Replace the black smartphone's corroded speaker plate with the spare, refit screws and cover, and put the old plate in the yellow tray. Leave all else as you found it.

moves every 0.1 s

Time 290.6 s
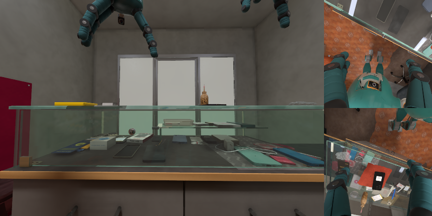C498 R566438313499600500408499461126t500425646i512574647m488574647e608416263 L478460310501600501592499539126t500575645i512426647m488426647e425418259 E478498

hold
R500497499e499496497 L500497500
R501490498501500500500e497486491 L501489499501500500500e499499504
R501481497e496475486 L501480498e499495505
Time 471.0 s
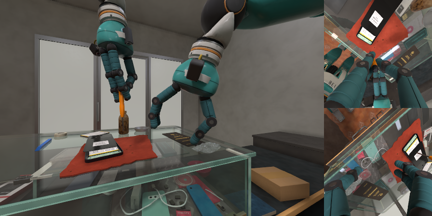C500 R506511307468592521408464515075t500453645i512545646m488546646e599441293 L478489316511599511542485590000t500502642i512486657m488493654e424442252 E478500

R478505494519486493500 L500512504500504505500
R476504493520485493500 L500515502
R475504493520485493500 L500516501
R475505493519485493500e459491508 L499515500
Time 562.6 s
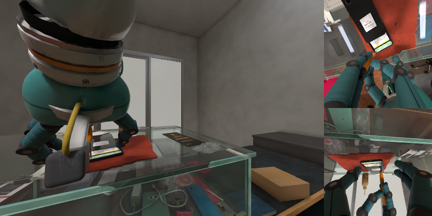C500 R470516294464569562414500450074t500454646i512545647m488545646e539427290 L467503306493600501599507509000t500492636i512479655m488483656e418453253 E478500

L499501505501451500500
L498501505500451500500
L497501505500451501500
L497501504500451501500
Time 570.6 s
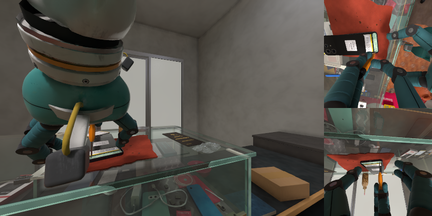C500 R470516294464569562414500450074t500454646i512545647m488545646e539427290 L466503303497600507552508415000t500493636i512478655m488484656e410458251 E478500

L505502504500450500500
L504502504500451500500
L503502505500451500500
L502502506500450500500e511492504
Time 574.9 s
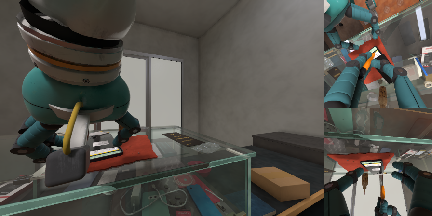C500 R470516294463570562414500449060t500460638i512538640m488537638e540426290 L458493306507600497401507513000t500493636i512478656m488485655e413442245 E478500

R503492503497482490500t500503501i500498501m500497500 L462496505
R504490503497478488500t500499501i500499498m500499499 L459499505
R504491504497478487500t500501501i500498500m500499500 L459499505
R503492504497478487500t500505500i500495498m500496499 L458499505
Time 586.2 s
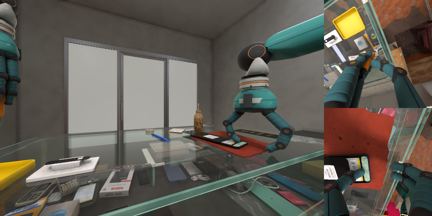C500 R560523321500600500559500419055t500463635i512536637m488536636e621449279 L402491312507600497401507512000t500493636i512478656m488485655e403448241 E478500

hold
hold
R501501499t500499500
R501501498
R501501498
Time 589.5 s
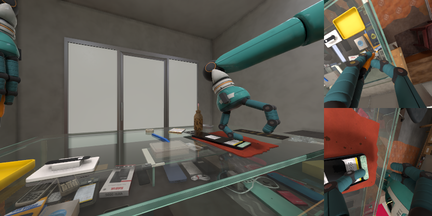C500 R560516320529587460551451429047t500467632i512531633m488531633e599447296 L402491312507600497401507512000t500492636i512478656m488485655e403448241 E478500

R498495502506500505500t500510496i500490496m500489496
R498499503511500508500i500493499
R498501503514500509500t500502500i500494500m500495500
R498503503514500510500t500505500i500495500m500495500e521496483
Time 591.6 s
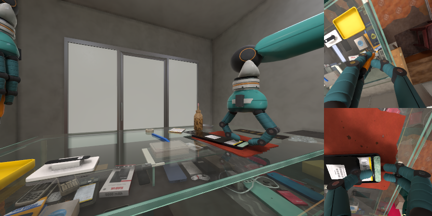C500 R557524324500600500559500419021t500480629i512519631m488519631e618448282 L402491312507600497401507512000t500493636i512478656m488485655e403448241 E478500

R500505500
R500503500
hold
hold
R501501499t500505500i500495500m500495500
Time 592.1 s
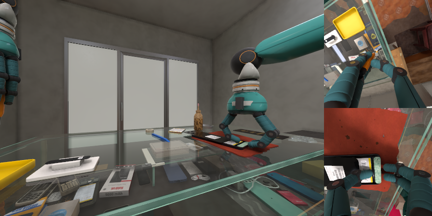C500 R557525324500600500559500419021t500480629i512519631m488519631e618449283 L402491312507600497401507512000t500493636i512478656m488485655e403448241 E478500

hold
R501500499i500495500m500495500
R501500498t500503501i500495500m500495500
Ri500495500m500495500
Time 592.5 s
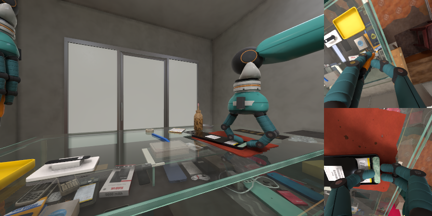C500 R558525324500600500559500419009t500486629i512512631m488512631e619449282 L402491312507600497401507512000t500492636i512478656m488485655e403448241 E478500

R501500499t500503501i500495500m500495500
R501501499t500504500i500495500m500495500
R501501499t500504500i500495500m500495500
Rt500504500i500499500m500495500
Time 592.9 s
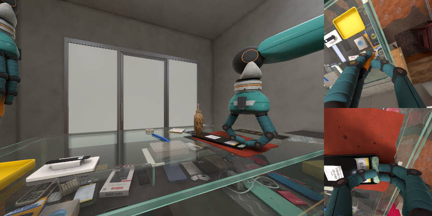C500 R558525323500600500559500419001t500489629i512507631m488507631e619449282 L402491312507600497401507512000t500493636i512478656m488485655e403448241 E478500

Rt500504500i500501500m500500499
Rt500500499i500498499m500498498
Rt500501498i500497498m500497497
hold
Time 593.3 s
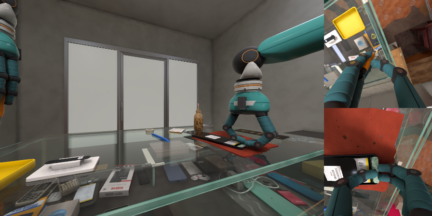C500 R558525323500600500559500419000t500491628i512507630m488506630e619449282 L402491312507600497401507512000t500493636i512478656m488485655e403448241 E478500

Ri500497499m500497499
hold
hold
R500499501t500501500
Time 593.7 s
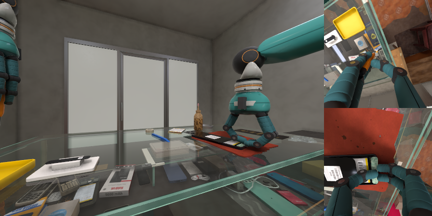C500 R558525323500600500559500419000t500491627i512506630m488505630e619449282 L402491312507600497401507512000t500493636i512478656m488485655e403448241 E478500

Rm500498499
R500499500i500498499
hold
Ri500498500m500499500
Rt500501500
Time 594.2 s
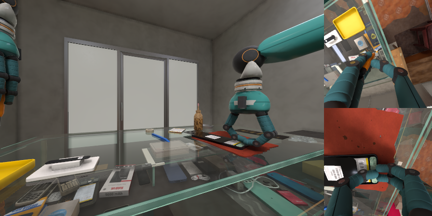C500 R558524323500600500559500419000t500492627i512504629m488503629e619449282 L402491312507600497401507512000t500492636i512478656m488485655e403448241 E478500

Ri500499500
Rt500498501i500503500m500503500
Rt500493502i500510501m500510501
Rt500489502i500514501m500514501
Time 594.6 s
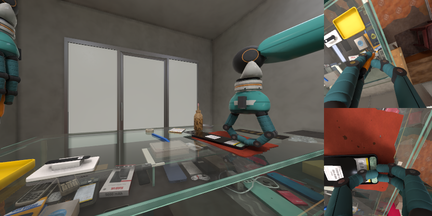C500 R558524323500600500559500419000t500490628i512506630m488506630e619449282 L402491312507600497401507512000t500493636i512478656m488485655e403448241 E478500

hold
hold
hold
hold
hold
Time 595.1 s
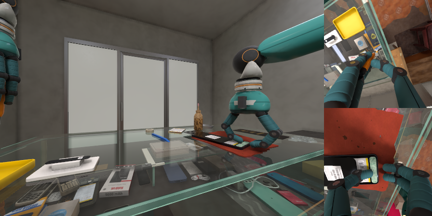C500 R558524323500600500559500419019t500481630i512518631m488518631e619449282 L402491312507600497401507512000t500493636i512478656m488485655e403448241 E478500

hold
hold
hold
hold
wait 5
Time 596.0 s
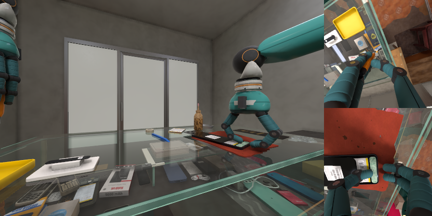C500 R558524323500600500559500419019t500481630i512518631m488518631e619449282 L402491312507600497401507512000t500493636i512478656m488485655e403448241 E478500

R498499502t500503499i500499499m500499499
R497498504t500505499i500497499m500497499
R496499504t500504499
R496501504t500500501i500499501m500499501
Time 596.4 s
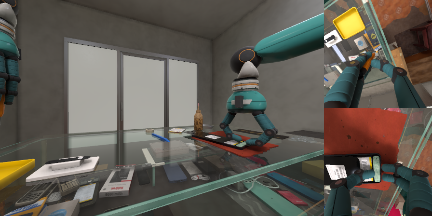C500 R557524325500600500559500419013t500485629i512515630m488515630e618448283 L402491312507600497401507512000t500493636i512478656m488485655e403448241 E478500

Rt500500499i500499500m500499500
Rt500499501i500500501m500500501
hold
Rt500499501
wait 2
R500499501498500498500
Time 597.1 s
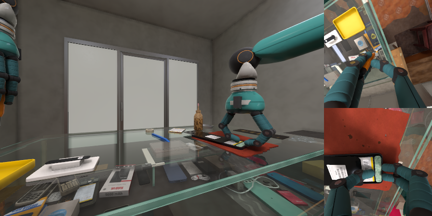C500 R556524325500600500559500419014t500484630i512515631m488515631e617448283 L402491312507600497401507512000t500492636i512478656m488485655e403448241 E478500

R500498501496500497500
R499499500497500498500
hold
R500502500
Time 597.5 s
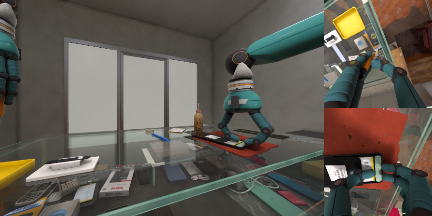C500 R556524325503600496559495419014t500484630i512515631m488515631e615448285 L402491312507600497401507512000t500493636i512478656m488485655e403448241 E478500

R500503500
R500503500
R500502500
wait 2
Ri500500499
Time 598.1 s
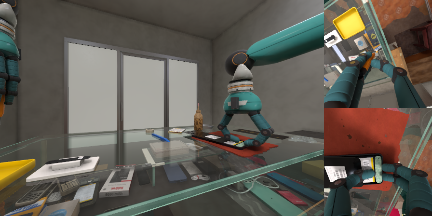C500 R556525325503600496559495419013t500484629i512515630m488515631e615448285 L402491312507600497401507512000t500493636i512478656m488485655e403448241 E478500

Rm500500499
Rt500499501
hold
Rt500503501i500496501m500496501
R500502500t500504501m500496501
Ri500495500m500495500
R501502499t500504500i500500499m500499499
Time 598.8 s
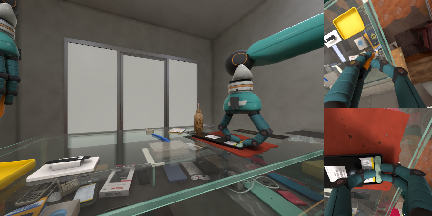C500 R556525325503600496559495419008t500487629i512512631m488512631e615448286 L402491312507600497401507512000t500493636i512478656m488485655e403448241 E478500

Rt500499500i500499499m500499499
Rt500500499i500498499m500498499
Rt500502498i500495498m500495498
hold
R500502500
Rt500504498
hold
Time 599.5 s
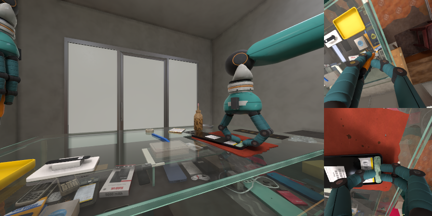C500 R556525325503600496559495419008t500487629i512512630m488512631e615448285 L402491312507600497401507512000t500493636i512478656m488485655e403448241 E478500

hold
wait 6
R500501500
R500499500
R500498500
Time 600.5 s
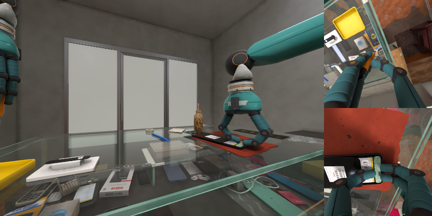C500 R556524325503600496559495419007t500487629i512512630m488512631e615448285 L402491312507600497401507512000t500493636i512478656m488485655e403448241 E478500

R500497500
R500496500
R500496500
hold
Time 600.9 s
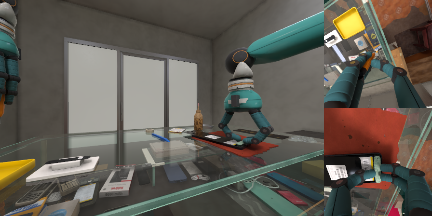C500 R556523325503600496559495419007t500487629i512512630m488512631e615448285 L402491312507600497401507512000t500493637i512478656m488485655e403448241 E478500

hold
hold
R484500496500505500500
R467500491500511500500e480493514
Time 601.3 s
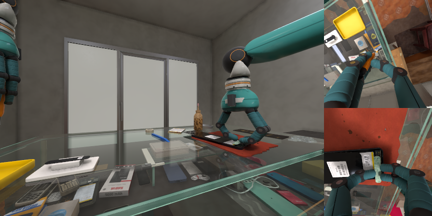C500 R552523324503600496555495416007t500487629i512512630m488512631e614448286 L402491312506600497401507512000t500493636i512478656m488485655e403448241 E478500

R458499488499514500500e474491517
R456499487499517500500e471490517
R454501485500521500500e469491517
R451500485500524500500e464491517
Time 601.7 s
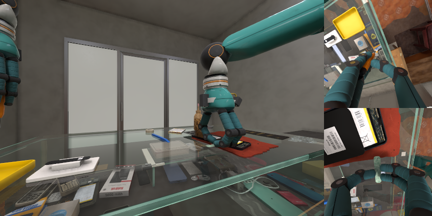C500 R533523317502600495529495404007t500487629i512512630m488512631e602444293 L402491312507600497401507512000t500492636i512478656m488485655e403448241 E478500

R448499484500525501500e460490516
R448499485500525501500e458491514
R449500484499525500500e457492512
R448498485500526501500e454491508
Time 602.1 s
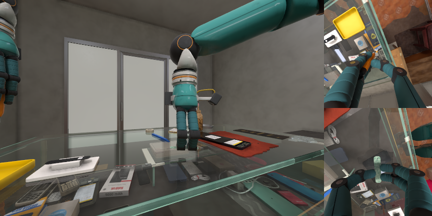C500 R510523310500600495492495400007t500487629i512512630m488512631e583439300 L402491312507600497401507512000t500493637i512478656m488485655e403448241 E478500

R449500485499526501500e454493506
R448498485499526501500e453493503
R449498484500526500500e452494500
R449496484500526500500e453494496
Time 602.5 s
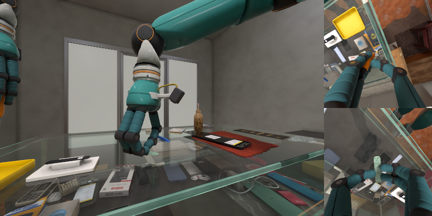C500 R488522303498600496454495411007t500487629i512512630m488512631e562436301 L402491312507600497401507512000t500493636i512478656m488485655e403448241 E478500

R449495484500526501500e453494492
R450496485500526501500e454496490
R451496485500523501500e455498488
R453498486499520500500e456501487
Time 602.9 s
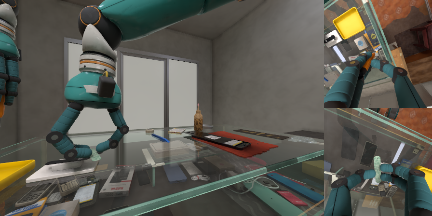C500 R466521296497600497425495434007t500487629i512512630m488512631e541435297 L402491312507600497401507512000t500493636i512478656m488485655e403448241 E478500

R454498486500518501500e458503485
R454499486500518501500e459506483
R454499486500517501500e459508481
R455501486500516500500e460511480
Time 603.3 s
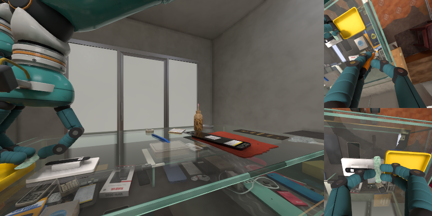C500 R446521289496600498410495456007t500487629i512512630m488512631e522437289 L402491312507600497401507512000t500493636i512478656m488485655e403448241 E478500

R460501487500512500500e464513481
R465499490500507501500e472512482
R470499491500504501500
R477502492
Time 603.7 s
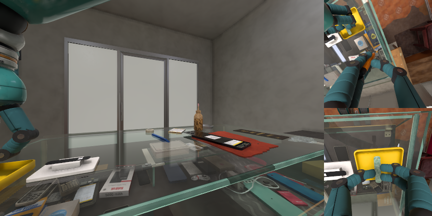C500 R431521285496600498406495466007t500487629i512512630m488512631e508443281 L402491312507600497401507512000t500493637i512478656m488485655e403448241 E478500

R486501496
R495500499
hold
hold
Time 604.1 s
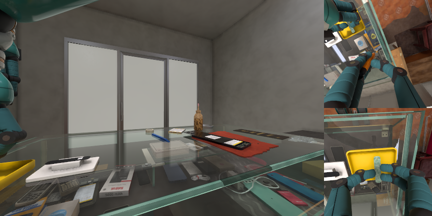C500 R429521284495600498406495466007t500487629i512512630m488512631e505446279 L402491312507600497401507512000t500493636i512478656m488485655e403448241 E478500

hold
hold
R505503499500499501500
R510506497500498500500
R509508498
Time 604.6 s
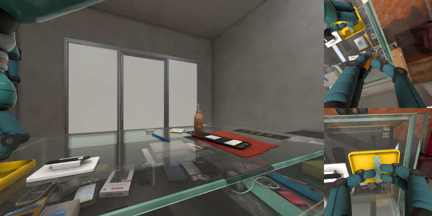C500 R431522283495600498407495464007t500487629i512512630m488512631e507444280 L402491312507600497401507512000t500492636i512478656m488485655e403448241 E478500

R503510499
R500510500500500500500
R500508500
R500506500
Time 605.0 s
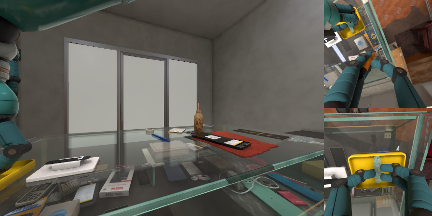C500 R432526283495600498407495464007t500487629i512512630m488512631e507446281 L402491312507600497401507512000t500493636i512478656m488485655e403448241 E478500

R500504500
R500502501
R500501501
hold
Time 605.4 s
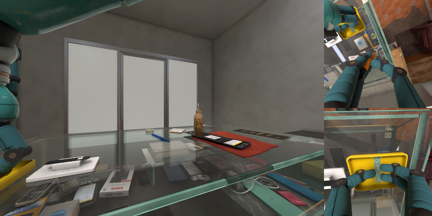C500 R432527283495600498407495464007t500487629i512512630m488512631e507446281 L402491312507600497401507512000t500493637i512478656m488485655e403448241 E478500

hold
R500501500
R500502500
hold
hold
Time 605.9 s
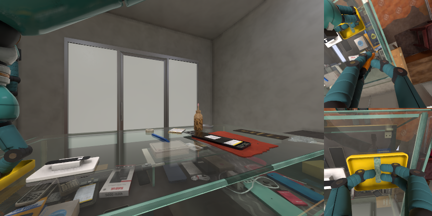C500 R432527283495600498407495464007t500487629i512512631m488512631e507447281 L402491312507600497401507512000t500492636i512478656m488485655e403448241 E478500

R500501500t500503499i500498499m500497498
R500500500t500501500i500499500m500499500
Rt500499500i500501500m500501500
Rt500497500i500502500m500502500
R500498500t500496500i500504500m500504500
R500496500t500495500i500505500m500505500
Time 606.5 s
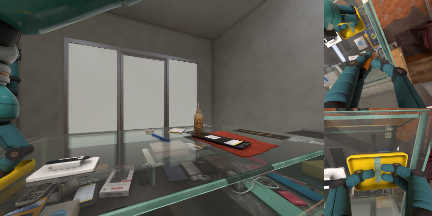C500 R432527283495600498407495464013t500484629i512514631m488514631e507446281 L402491312507600497401507512000t500493636i512478656m488485655e403448241 E478500

Rt500496501i500505500m500505500
hold
hold
Rt500499500
R500498500t500497500i500503500m500503500
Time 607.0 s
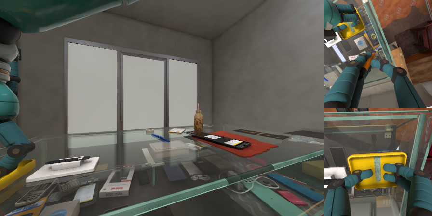C500 R432526283495600498407495464020t500481629i512518631m488518631e507446281 L402491312507600497401507512000t500493637i512478656m488485655e403448241 E478500

R500489499t500488501i500511500m500511500e501492496
R501480500t500484505i500519508m500519508
R504478502500499500500t500485507
R510483504
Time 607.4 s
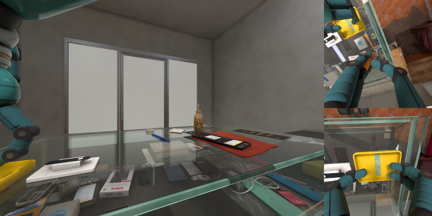C500 R433520283495600498407495463052t500466634i512535637m488535637e509442281 L402491312507600497401507512000t500493636i512478656m488485655e403448241 E478500

R518489508500497499500
R526494512501495498500m500501500e521487510
R530498513501495498500e523487511
R530498513501495498500e525489512
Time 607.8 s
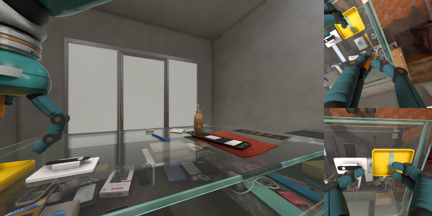C500 R443516288497600499409497458058t500462637i512538639m488538639e517437285 L402491312507600497401507512000t500493636i512478656m488485655e403448241 E478500

R531499513500495498500t500499501e525491512
R530498514500495498500
R528499512501496498500t500499500
R524502510501496498500
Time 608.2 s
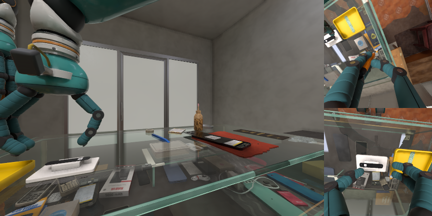C500 R456515294499600500413499452060t500461638i512538639m488538639e528433290 L402491312507600497401507512000t500493637i512478656m488485655e403448241 E478500

R514501506
hold
R500500500
hold
